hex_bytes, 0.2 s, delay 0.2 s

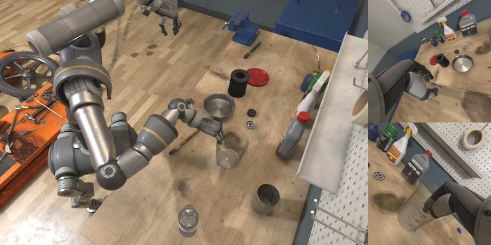R 131 795 524, 36 93 -11, 88 -37 -28, 0, tips 13 34 104, 15 45 105, 3 43 104, -11 45 102, -23 58 92. L -54 557 847, 0 100 0, -97 0 -25, 23, tips 13 -23 104, 18 -58 105, 3 -59 105, -10 -60 102, -23 -65 92. Camera 919, 0 80 60, 100 0 0

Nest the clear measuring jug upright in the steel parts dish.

81089967B80480C7E5FF37FC80F7FF7FD7F37FB8008008008008008008008008008037B48367FF7FD89DAC98008008008007F27FD800800800800800800800800800
